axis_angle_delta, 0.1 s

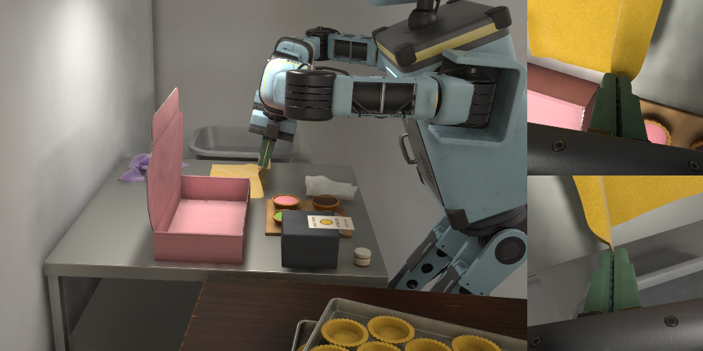R 461 -204 89, 20 -1 -98, 98 -2 20, 1. L 464 29 90, 20 0 -98, -98 2 -20, 2. Base. Camera 460 1450 580, 0 -94 -35, -100 -1 3

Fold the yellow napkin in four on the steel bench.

right position: -1.7 0.0 -1.7; rotation: 0.00 -1.00 0.00 2.1; gripper: 0.0
left position: -1.7 0.0 -1.7; rotation: 0.25 -0.97 0.00 1.5; gripper: 0.0
base: 0.0 0.0 0.0
